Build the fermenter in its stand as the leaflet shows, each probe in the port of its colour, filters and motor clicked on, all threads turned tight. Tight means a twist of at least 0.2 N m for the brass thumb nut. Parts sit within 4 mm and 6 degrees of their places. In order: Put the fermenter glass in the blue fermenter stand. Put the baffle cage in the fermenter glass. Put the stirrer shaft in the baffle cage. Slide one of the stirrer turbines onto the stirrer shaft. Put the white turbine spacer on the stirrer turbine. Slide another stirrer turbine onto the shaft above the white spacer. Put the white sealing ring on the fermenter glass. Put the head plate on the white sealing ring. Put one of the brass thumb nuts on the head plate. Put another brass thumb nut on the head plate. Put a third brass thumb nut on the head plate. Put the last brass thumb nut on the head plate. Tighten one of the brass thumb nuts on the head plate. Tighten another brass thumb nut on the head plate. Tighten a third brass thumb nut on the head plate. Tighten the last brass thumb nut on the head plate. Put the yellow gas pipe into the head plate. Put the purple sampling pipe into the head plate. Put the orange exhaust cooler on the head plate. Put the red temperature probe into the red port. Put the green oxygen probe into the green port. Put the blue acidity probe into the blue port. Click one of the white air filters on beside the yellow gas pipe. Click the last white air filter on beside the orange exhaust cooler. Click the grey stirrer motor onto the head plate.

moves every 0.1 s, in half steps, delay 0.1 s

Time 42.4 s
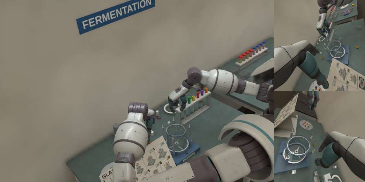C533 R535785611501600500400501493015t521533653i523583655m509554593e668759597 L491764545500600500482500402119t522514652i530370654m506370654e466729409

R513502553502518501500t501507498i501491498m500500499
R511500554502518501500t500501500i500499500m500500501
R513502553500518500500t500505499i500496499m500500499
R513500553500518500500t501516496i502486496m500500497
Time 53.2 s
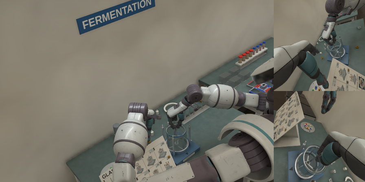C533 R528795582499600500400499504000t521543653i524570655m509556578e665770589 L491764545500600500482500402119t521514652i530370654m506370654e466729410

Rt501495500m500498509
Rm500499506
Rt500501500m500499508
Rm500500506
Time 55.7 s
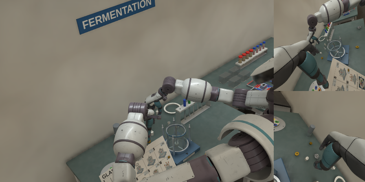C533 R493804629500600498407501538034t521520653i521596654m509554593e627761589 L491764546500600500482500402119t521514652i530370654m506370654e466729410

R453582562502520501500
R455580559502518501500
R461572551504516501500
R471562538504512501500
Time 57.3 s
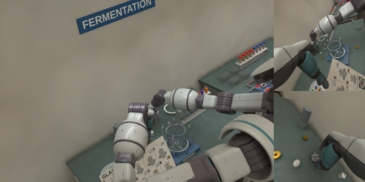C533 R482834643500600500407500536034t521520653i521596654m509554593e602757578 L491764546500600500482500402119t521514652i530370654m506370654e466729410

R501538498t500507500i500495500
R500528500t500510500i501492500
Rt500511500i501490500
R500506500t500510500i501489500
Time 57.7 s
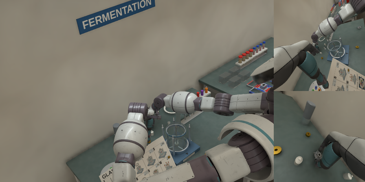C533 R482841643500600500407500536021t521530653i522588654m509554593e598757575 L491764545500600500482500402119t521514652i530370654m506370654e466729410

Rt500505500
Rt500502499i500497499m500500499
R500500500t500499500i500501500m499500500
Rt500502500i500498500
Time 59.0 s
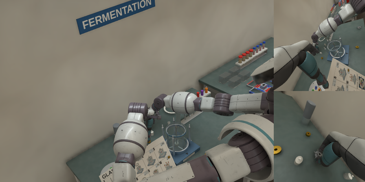C533 R482841643500600500407500536006t522540653i524577654m509554590e598757575 L491765545500600500482500402119t521514652i530370654m506370654e466729409

Rt500508498i501492498m500500496
Rm500500496
Rm500500496
R500496500t501508498m500500496
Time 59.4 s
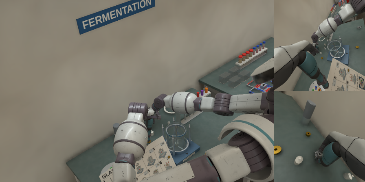C533 R482841643500600500407500536005t521540653i524577654m509554585e598757575 L491764545500600500482500402119t521514652i530370654m506370654e466729410

R502480497500498500500
R506460492m500500496e542510524
R520440477500496500500e572520535
R532428462500492500500
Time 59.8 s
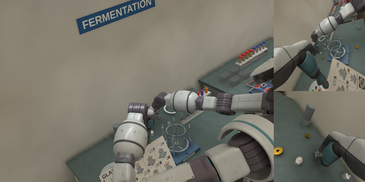C533 R483834641500600501406500535005t521540653i524577654m509555580e606759580 L491765545500600500482500402119t521514652i530370654m506370654e466729409

R540420450500490500500i501492498m500501498
R543416444498488499500
R542412442497488500500
R541412443497488500500
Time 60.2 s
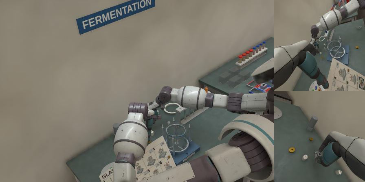C533 R492817630500600502404499528005t521540653i524577654m509555579e625764586 L491764545500600500482500402119t521514652i530370654m506370654e466729409

R544414443498488499500
R544416443497488498500e553490526
R545418438497488498500e552488525
R547422435497488500500e550492520
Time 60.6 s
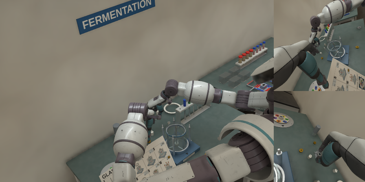C533 R501800618500600502402500520005t521540653i524577654m509555579e637763591 L491764545500600500482500402119t522514652i530370654m506370654e466729409

R552432429497488500500e552496515
R556438427498490499500
R560446422497490498500
R562456419497488498500
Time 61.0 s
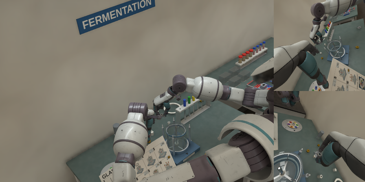C533 R512787603499600502401499513005t521540653i524577654m509555579e648763593 L491764545500600500482500402119t521514652i530370654m506370654e466728409

R563464417497488498500
R561466421498488499500
R552482429498490499500
R543502444498492499500
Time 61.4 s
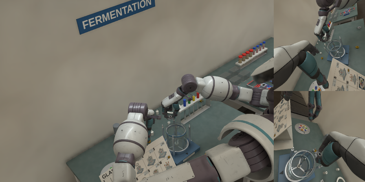C533 R525781587500600502400499505005t521540653i524577654m509555579e658764593 L491764545500600500482500402119t521514652i530370654m506370654e466728409

R526518467
R511524486
R500516497
hold
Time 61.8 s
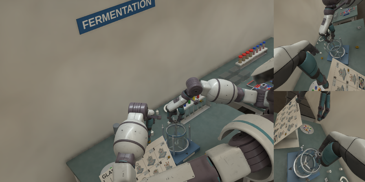C533 R528785582500600501400500503005t521540653i524577654m509555579e662767592 L491764545500600500482500402119t521514652i530370654m506370654e466729409

Rt502508498
hold
R501500498
R501502496
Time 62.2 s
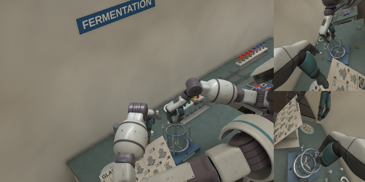C533 R528785582500600501400500503005t522540653i524576654m509555579e662767592 L491764545500600500482500402119t521514652i530370654m506370654e466728409

R502504494497500500500
R500504493
R502504491
R502504491
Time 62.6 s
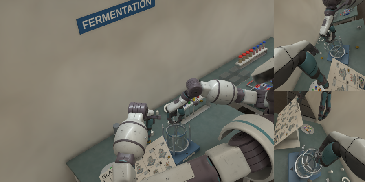C533 R528785581500600499400500503005t522540653i524576654m509555579e662767591 L491764545500600500482500402119t521514652i530370654m506370654e466729409

R502506491499500502500
R501508496
R501510498
R500510500
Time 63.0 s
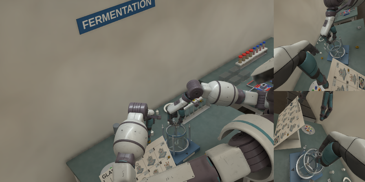C533 R529787580499600499400499503005t522540653i524576654m509555579e663768590 L491764545500600500482500402119t521514652i530370654m506370654e466729409

R500510500
R500510500
R500508500
R500506500
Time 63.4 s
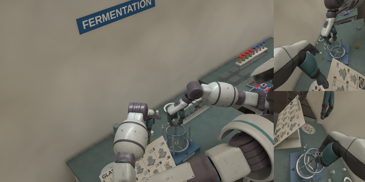C533 R529789580499600499400499503005t522540653i524576654m509555579e663769590 L491764545500600500482500402119t521514652i530370654m506370654e466729409

hold
hold
hold
R500520503
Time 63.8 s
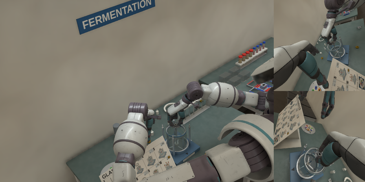C533 R529789580499600499400499503005t522540653i524576654m509555579e663769590 L491764545500600500482500402119t521514652i530370654m506370654e466729409

R498542506
R500564507
R498566509501500498500
R500562507
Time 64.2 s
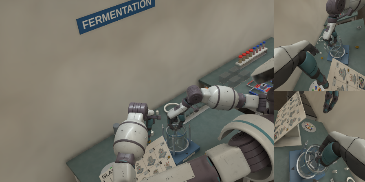C533 R529800581500600499400500503005t522540653i524576654m509555579e665773587 L491764546500600500482500402119t521514652i530370654m506370654e466729409

R501548506
R500532503
R502524501
R500512500
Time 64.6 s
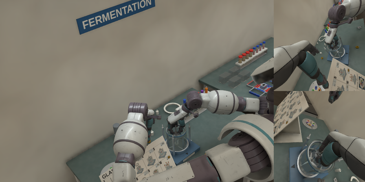C533 R528808582500600499400500503005t522540653i524576654m509555579e666775585 L491764545500600500482500402119t521514652i530370654m506370654e466728409

hold
hold
hold
hold
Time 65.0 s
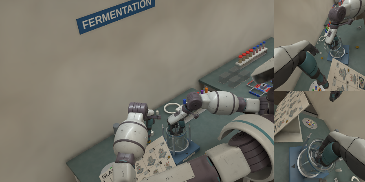C533 R529809582500600499400500503006t522540653i524577654m509555579e666775585 L491764545500600500482500402119t521514652i530370654m506370654e466728409

Rt501504499i501496499
Rt499500500i500499500
Rt500499500i500501500
hold
Rt501499500i500501500
Rt500499500i499502500
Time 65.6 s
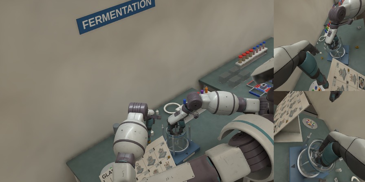C533 R529809582500600499400500503008t522539653i524578655m509555579e666775585 L491764545500600500482500402119t522514652i530370654m506370654e466729409

Rt500496500i499504500
hold
hold
Rm500499506
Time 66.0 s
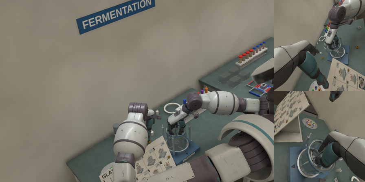C533 R529809582500600499400500503013t522535653i523582655m509555579e666775585 L491764545500600500482500402119t521514652i530370654m506370654e466729409

Rt500499500m500498509
Rm500499510
hold
Rm500501504
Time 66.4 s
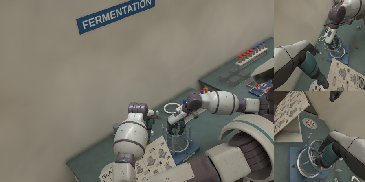C533 R529809582500600499400500503013t522534653i523582655m509554589e666775585 L491764545500600500482500402119t521514652i530370654m506370654e466729409

Rm500500503
R500490500m500500503
R500472500e497486513
R500446500
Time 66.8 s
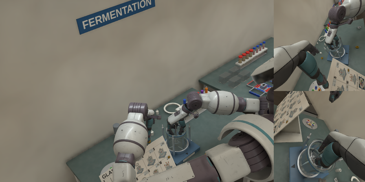C533 R529806582500600499400500503013t522534653i523582655m509554592e666774586 L491764545500600500482500402119t521514652i530370654m506370654e466729409

R500426500
R499414502t500497500i500503500
R498410506
R497426523498510499500t500497500
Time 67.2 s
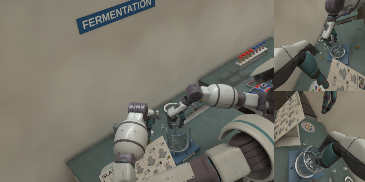C533 R528790582500600500400500503017t521532653i523584655m509554593e663768591 L491764545500600500482500402119t521514652i530370654m506370654e466729409

R493452552500524500500
R491476574500534500500
R490486583500538500500
R488490584500538500500
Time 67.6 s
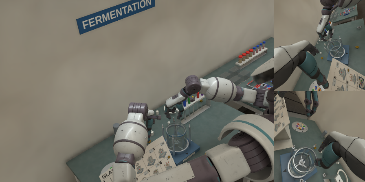C533 R527783595500600499403500524018t521531653i523585655m509554593e661766593 L491765545500600500482500402119t521514652i530370654m506370654e466729410

R490498583500538500500
R491512581503538500500
R489524580503538500500
R490538576503538500500
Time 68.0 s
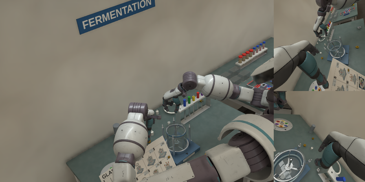C533 R525784612500600499413501549018t521531653i523585655m509554593e657765593 L491764545500600500482500402119t521514652i530370654m506370654e466729409

R491548568503538500500
R493558562503538500500
R492562560503538500500e481516485
R493564558503538500500e478516486
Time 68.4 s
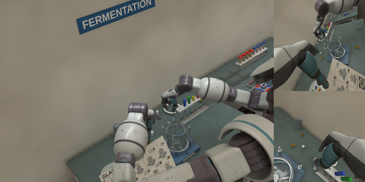C533 R523795625500600499429501570018t521531653i523585655m509554593e652768590 L491764545500600500482500402119t521514652i530370654m506370654e466729410

R493564558503538500500e472516484
R493568552503536500500e470520480
R493572545503534500500e471520478
R496576532503526500500
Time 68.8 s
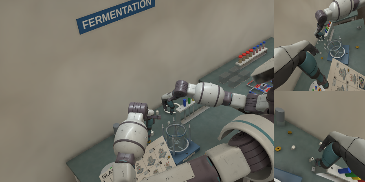C533 R521808636500600499449501586018t521531653i523585655m509554593e646772586 L491764546500600500482500402119t521514652i530370654m506370654e466729410

R499576522
R499564512
R501546506
R500528500
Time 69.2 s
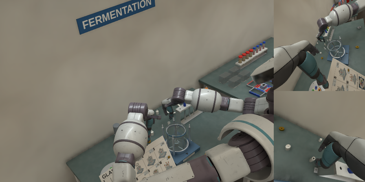C533 R521820640500600500454500589018t521531653i523585655m509554593e644775583 L491764546500600500482500402119t521514652i530370654m506370654e466729409

R500514500
hold
hold
hold
R501514498
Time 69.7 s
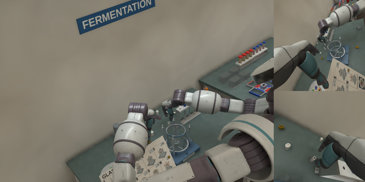C533 R521822640500600500454500589018t521531653i523585655m509554593e644776583 L491764545500600500482500402119t521514652i530370654m506370654e466729409

R500528500
R500540500
R500542500
R502542501
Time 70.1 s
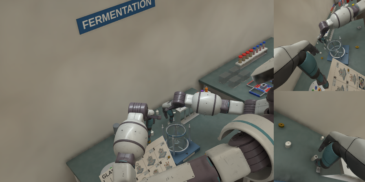C533 R521828640500600500454500589018t521531653i523585655m509554593e644778581 L491765545500600500482500402119t521514652i530370654m506370654e466729409

R500540500t500502500i500499500e502506494
R500532500t500505500i500495500
R500522500
R500512500t500504500i500495500
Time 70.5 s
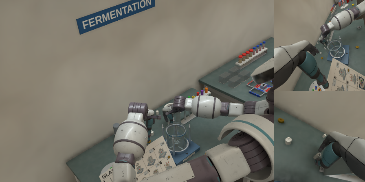C533 R521835640500600500454500589014t521534653i523582655m509554593e644779580 L491764545500600500482500402119t521514652i530370654m506370654e466729409

Rt500503500i501496500
Rt500503500
Rt500501500
Rt500504499i500495499m500500498
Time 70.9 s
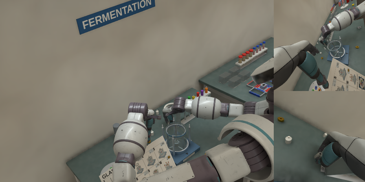C533 R521836640500600500454500589008t522538653i524577655m509554593e644779580 L491764545500600500482500402119t521514652i530370654m506370654e466729409

Rt500502500i500498500m499500500
Rt500503500i500496500
Rt500501500i500499500m500500501
Rt500505498i501495498m500500498
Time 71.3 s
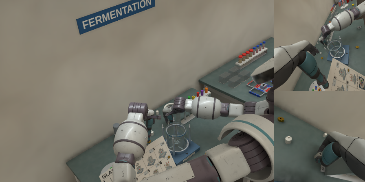C533 R521836640500600500454500589005t522539653i524575655m508554593e644779580 L491764545500600500482500402119t521514652i530370654m506370654e466729409

Rt501510497i502491497m500499496
hold
Ri501491498m500500496
Rt501509498i501491497m501500496
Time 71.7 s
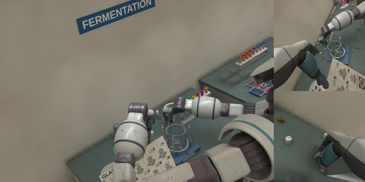C533 R521836640500600500454500589003t522540652i524574654m508553588e644779580 L491764545500600500482500402119t521514652i530370654m506370654e466729409

Ri501490497m501500496
Rt501510498m500500496
hold
R500496500m500500496
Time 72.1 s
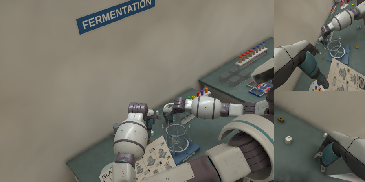C533 R521836640500600500454500589003t522540653i524574654m509554583e644779580 L491764545500600500482500402119t521514652i530370654m506370654e466729409

R500482500
R501460498
R502434494t501510497m500501498
R501414488499498502500
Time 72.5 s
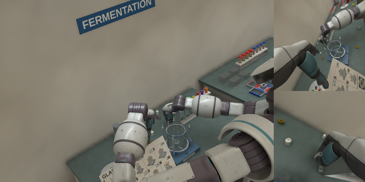C533 R521829639500600500454500589003t522541653i524574654m509554580e645778581 L491764546500600500482500402119t521514652i530370654m506370654e466729409

R501404478499492502500e516476525
R503406472500482500500m500501499
R504412465498472499500
R506420459498466499500
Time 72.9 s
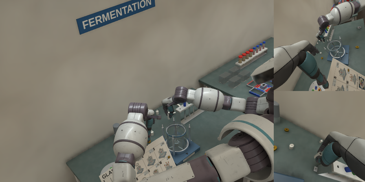C533 R522810634499600500444499583003t522541653i524574654m509555579e649773586 L491764545500600500482500402119t521514652i530370654m506370654e466729409

R505422454498464499500
R506424449498462499500
R506424446498462499500e523470525
R507426448497462500500e522468524
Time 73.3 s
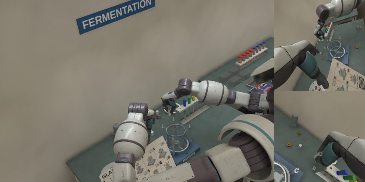C533 R523795624500600501425499566003t522541653i524574654m509555578e654768590 L491764545500600500482500402119t521514652i530370654m506370654e466729409

R507428445497462500500e519470522
R506434439497462500500
R508444430498462499500
R508452423498462499500
